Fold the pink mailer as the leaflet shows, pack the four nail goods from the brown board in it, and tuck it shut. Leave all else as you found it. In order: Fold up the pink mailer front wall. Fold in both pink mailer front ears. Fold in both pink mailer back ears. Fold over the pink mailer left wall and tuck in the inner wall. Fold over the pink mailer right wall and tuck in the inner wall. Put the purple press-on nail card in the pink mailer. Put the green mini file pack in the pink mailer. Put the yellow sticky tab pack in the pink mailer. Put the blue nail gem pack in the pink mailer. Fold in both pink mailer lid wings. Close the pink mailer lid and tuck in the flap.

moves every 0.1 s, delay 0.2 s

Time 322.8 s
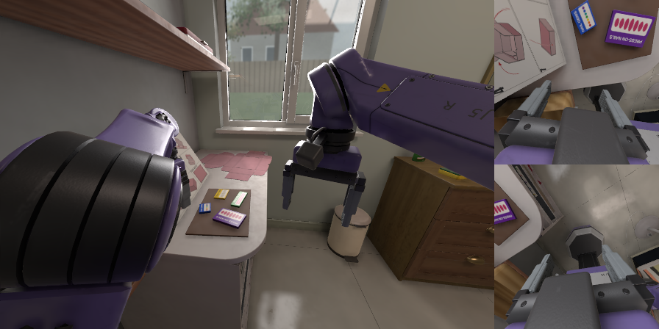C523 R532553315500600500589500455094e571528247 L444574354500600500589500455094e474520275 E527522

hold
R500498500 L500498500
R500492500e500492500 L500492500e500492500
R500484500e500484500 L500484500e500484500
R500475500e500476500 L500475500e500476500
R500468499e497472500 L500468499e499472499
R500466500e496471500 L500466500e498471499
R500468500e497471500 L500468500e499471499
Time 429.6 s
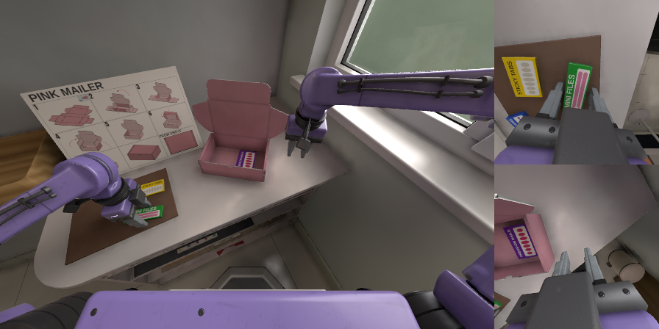C552 R538598338501600509599500484030e594523275 L422624297502600501519500402048e366577234 E500552

hold
L500499500500500500497
L500500500
L500500500500500500497
hold
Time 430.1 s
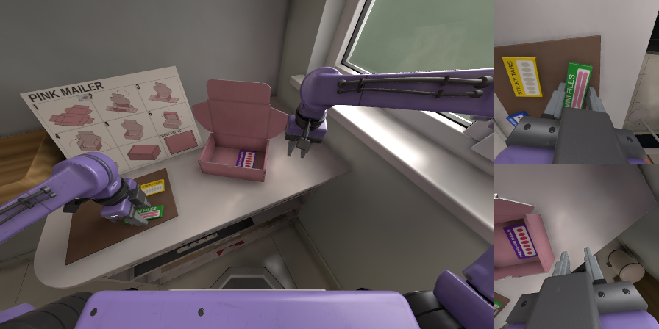C552 R538599338501600509599500484030e594523275 L422624297502600500519500402042e366577234 E500552

L500500500500500500497
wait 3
L504479508500495500500
L509460518500488500500
L516456532500478500500
L522466543500469500500
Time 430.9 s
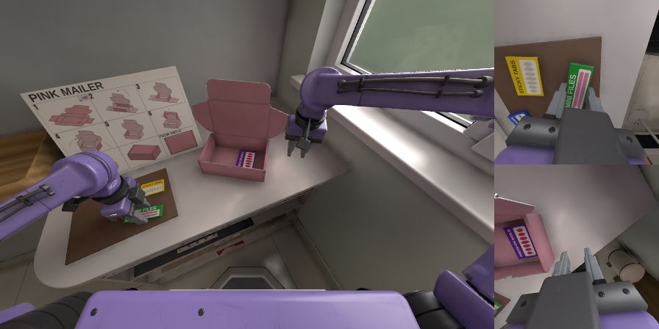C552 R538598338501600509599500484030e594523276 L422621298502600501522500402038e366577234 E500552

L527477551500464500500
L529483555500461500500
L529485556500460500500e523477561
L529486556500460500500
L529486556501460500500
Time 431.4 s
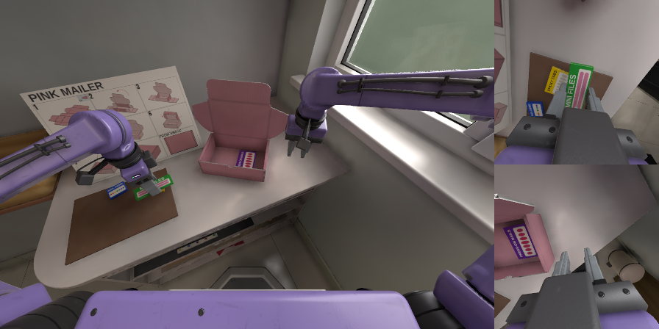C552 R538599338502600509599500484030e594523275 L431609316502600501560500420038e369567255 E500552

L530486557501460500500
L534486557501460500500
L540487556501462500500e546477548
L554490549501471500500e552481548
L568494540501482500500e558484546
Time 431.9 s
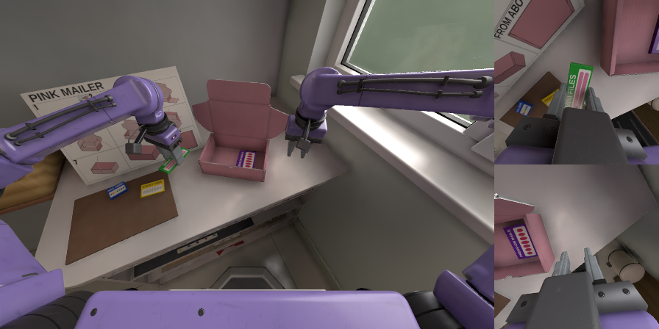C552 R538599338502600509599500484030e594523275 L444603340500600501595500468038e385556281 E500552

L579499531e563489544
L580507524e564495539
L563530517e548509530
L541553510e528523521
L520565505501500499500e511530514
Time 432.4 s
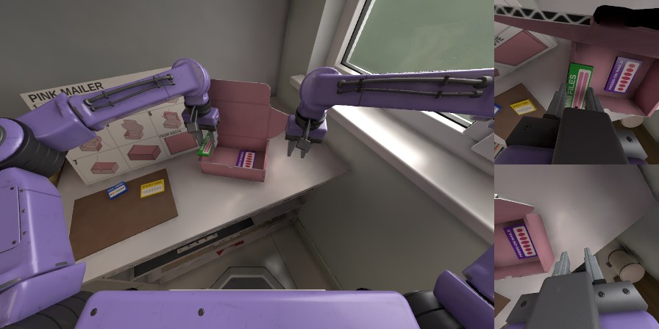C552 R538599338501600509599500484030e594523275 L469602352500600501599501483038e404551295 E500552

L507562502501500499510e502530509
L502544500
hold
L500510499
hold
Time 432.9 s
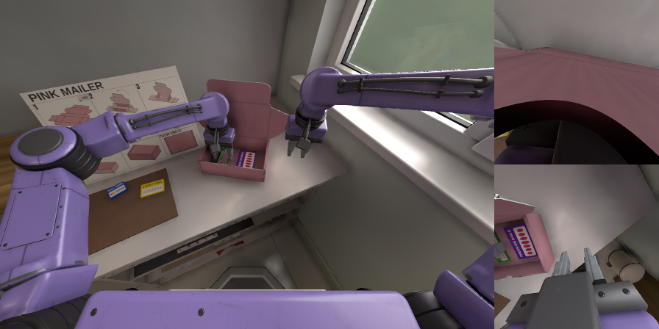C552 R538598338501600509599500484030e594523275 L477623354500600502599500483048e411561302 E500552

hold
hold
hold
L500473500
L498448501500501500500e501477495
L488431503500504500500e496470490
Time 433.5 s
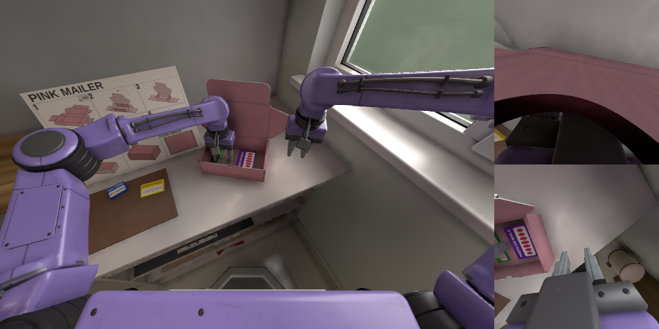C552 R538599338501600508599500484030e594523275 L477624354500600502599500483048e411561302 E500552

L474435504500510500500e489476488
L453456506500518500500e475491485
L435479506499525500500e462506481
L425499494499531501500e450517474
L424509478499534501504e443523466
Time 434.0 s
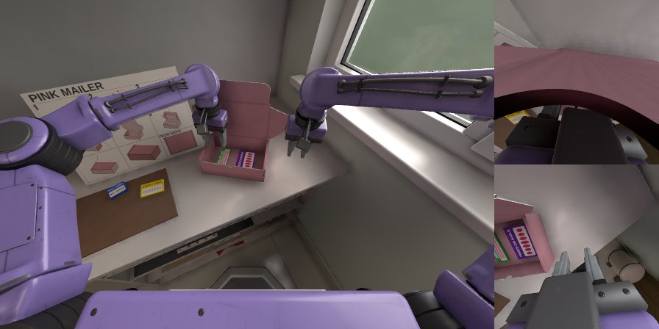C552 R538599338501600509599500484030e594523276 L470603355501600502597500475048e407553298 E500552

L431515460500535501500
L437518447499536501505
L441520439499536501500
L443521436499535501509
L444521435499535501500
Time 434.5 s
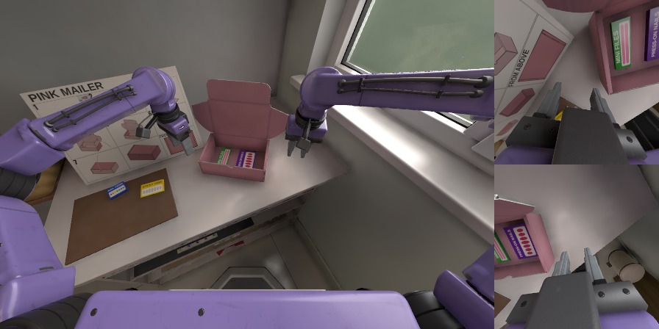C552 R538599338501600508599500484030e594523275 L440606344501600502573500432057e382563279 E500552

L448520438499533501500
L462515453499525501500
hold
hold
hold
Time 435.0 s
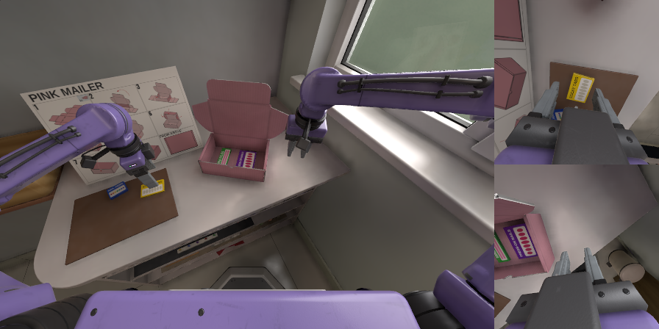C552 R538598338501600508599500484030e594523276 L422613323501600501541501409066e370570257 E500552

hold
hold
L500512499499498500500
L500523499499496501500
L500529500
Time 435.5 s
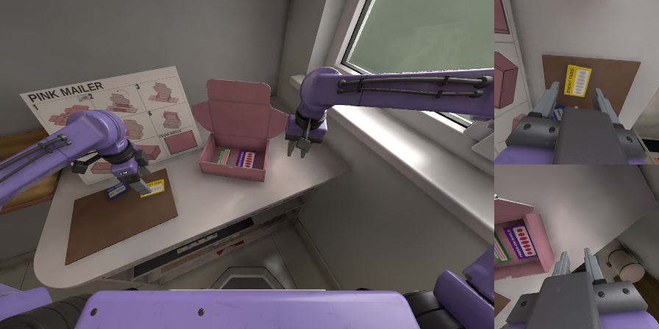C552 R538599338501600508599500484030e594523275 L419614320500600500536500407066e368570254 E500552

L499526500
L499518500
hold
hold
L501501500500500500497
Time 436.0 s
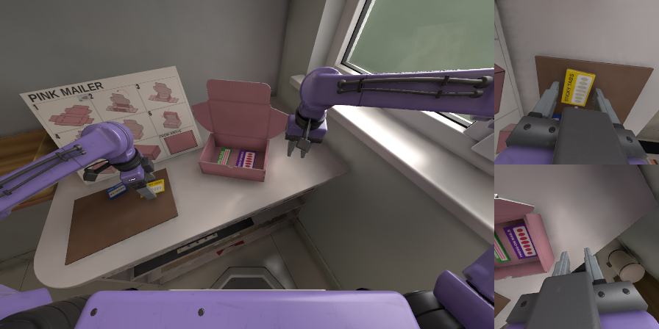C552 R538599338501600509599500484030e594523275 L419623320499600499539500408066e368572254 E500552

hold
L500500500500500500497
hold
L500500500500500500497
hold
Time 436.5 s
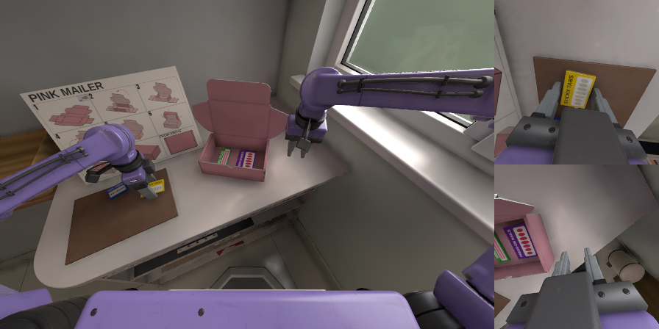C552 R538599338501600509599500484030e594523275 L419624320499600499539500408060e368572254 E500552

L500500500500500500497
hold
L500499500500500500497
hold
L500499500500500500497
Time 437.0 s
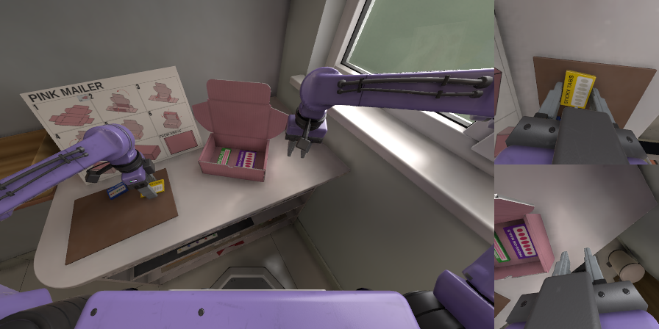C552 R538599338501600509599500484030e594523275 L419624320499600499539500408051e368572254 E500552

L500500500
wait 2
L505479505500495500500
L510460511500489500500e505492517
L519455522501480500500
L527464530500472500500
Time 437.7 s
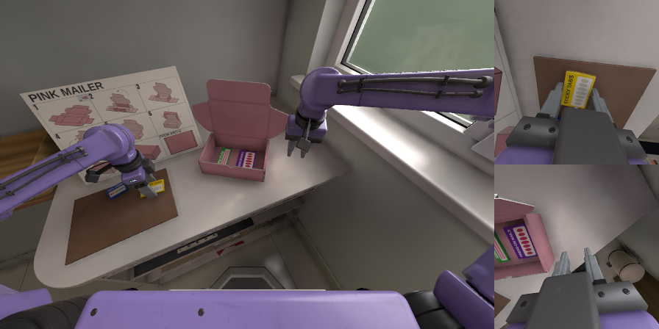C552 R538599338501600509599500484030e594523275 L419623320499600499540500408051e368572254 E500552

L532475536500466500500
L534481538500464500500
L534483539500463500500
L534483539501463500500
L535483540501462500500e533481539
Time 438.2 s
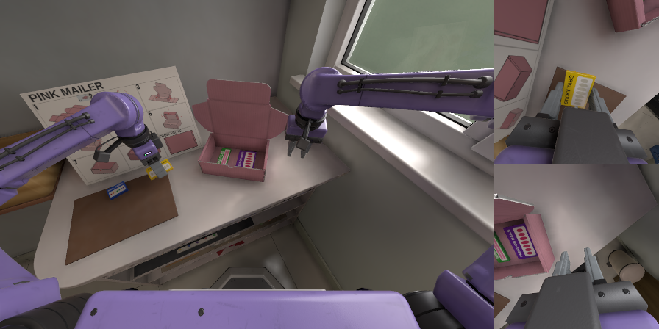C552 R538599338501600509599500484030e594523275 L429609331499600499569500428051e375566269 E500552

L539484539501463500500
L550486533501468499500
L562489526501475500500e546482537
L573493516501485500500e550484535
L580496508e553488533
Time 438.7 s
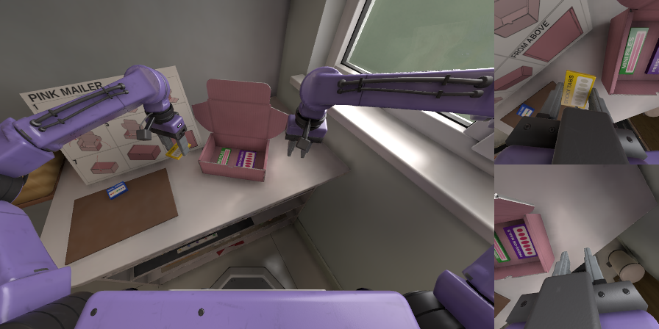C552 R538598338502600509599500484030e594522275 L444603347500600499595500470051e388557285 E500552

L583499502e555490530
L584500500500499499500e558491526
L584502499e561494523
L580507498e561499520
L563527498e547512517
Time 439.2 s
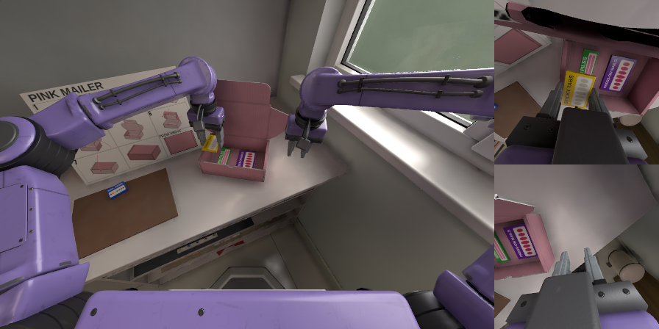C552 R538599338502600509599500484030e594523275 L477601351499600499599501483051e414551300 E500552

L542548499e530523514
L521559499e511529510
L509556500501501499510e503526507
L503539499e498519504
L501521499
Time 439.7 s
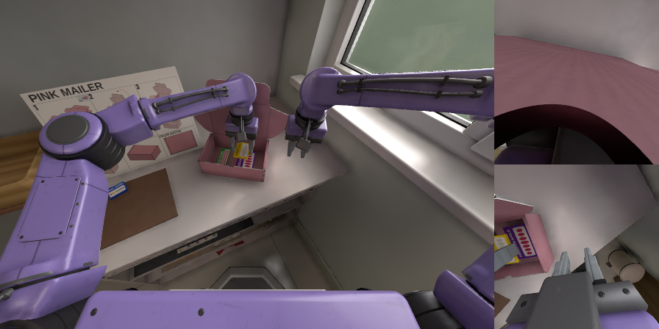C552 R538599338501600509599500484030e594523275 L496612351499600499599500484051e426556305 E500552

hold
hold
hold
hold
L500473500
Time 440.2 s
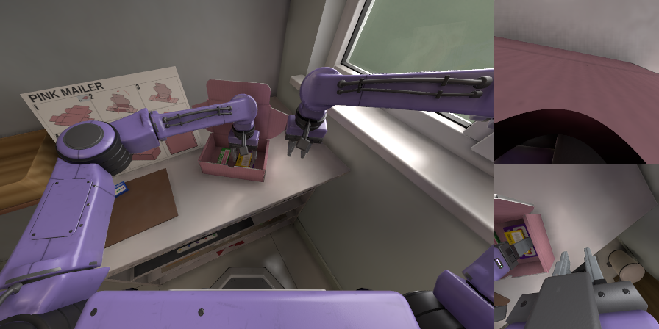C552 R538599338501600509599500484030e594523275 L497622351500600500599500483061e426561306 E500552

L497449501e501475494
L483436503500502500500e491472491
L465443505500504500500e478478489
L444463509500507500500e462489487
L429482513500509500500e452500485
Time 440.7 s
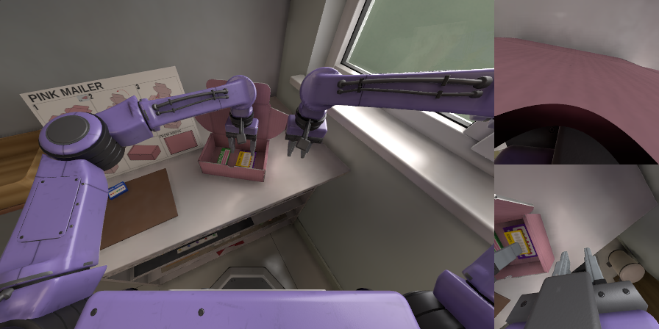C552 R538599338501600508599500484030e594523276 L494608351500600500598500482061e426555305 E500552

L419495514499510500500e448510484
L415501513500511500500e447513481
L415504506500512501500e447513476
L415507497500513501500e446515471
L418509482500514501500e443517463
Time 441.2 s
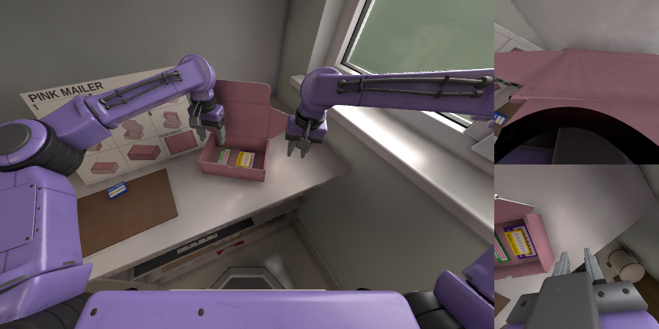C552 R538599338501600508599500484030e594523275 L463602356501600500595499468061e404556297 E500552

L421511469499514501500e442518455
L425513459499515500500e443518447
L427514455499515501500e448521443
L428515453500515500500
L428515452500515501500
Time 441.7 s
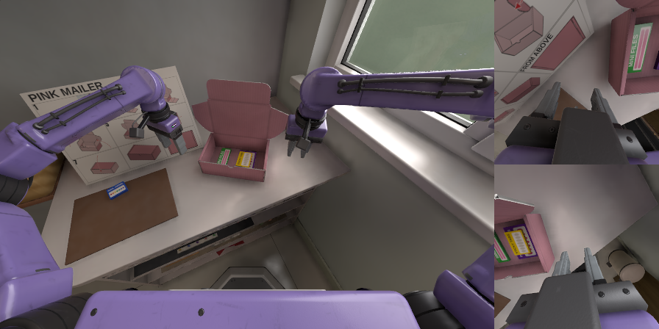C552 R538599338501600508599500484030e594523275 L435605347501600500588500452061e386561284 E500552

L428515452499516501500
L428515452499516501500
L428515452499516501500
L432514455499515500500
L451510466
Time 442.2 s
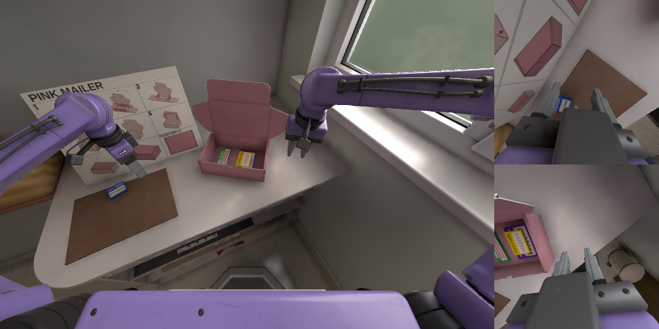C552 R538598338501600508599500484030e594523275 L407611329500600500576500435061e370569258 E500552

L472506480
hold
hold
hold
L499500500
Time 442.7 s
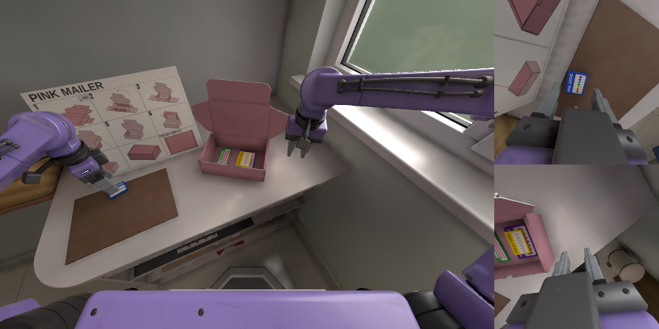C552 R538598338501600509599500484030e594523275 L391614318500600500568500427061e366574240 E500552

L499502500500501500500
L499512499500504500500
L499523498500507500500
L499528498500507500500
L499526499
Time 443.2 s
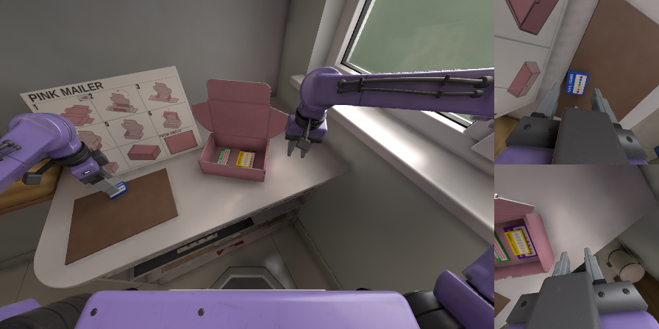C552 R538598338501600509599500484030e594523275 L391616318500600500567500426061e366574240 E500552

L500517500
L500509500
hold
L500501499500500500497
hold
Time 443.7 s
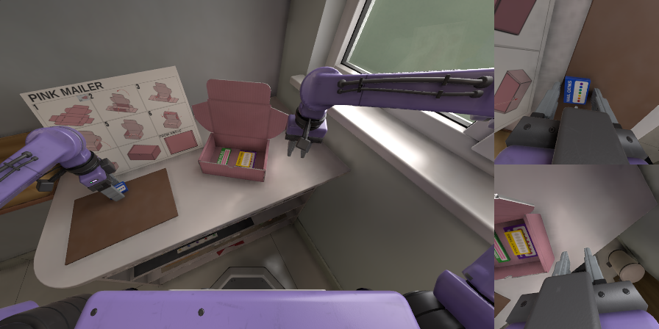C552 R538598338501600509599500484030e594523275 L391624318500600500563500422061e366575238 E500552

L500500500500500500497
hold
L500500500500500500497
hold
L500500500500500500497
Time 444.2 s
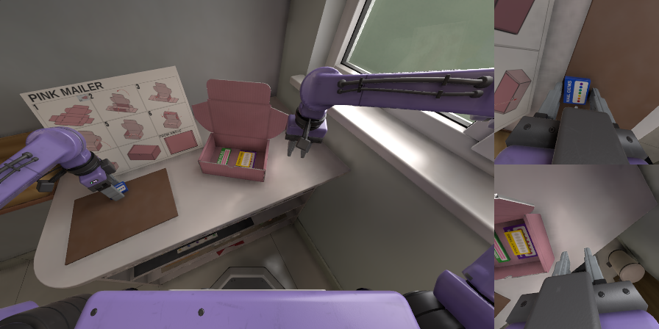C552 R538598338501600509599500484030e594523275 L391624318500600500563500422052e366575238 E500552

hold
L500500500500500500497
hold
L500500500500500500497
hold
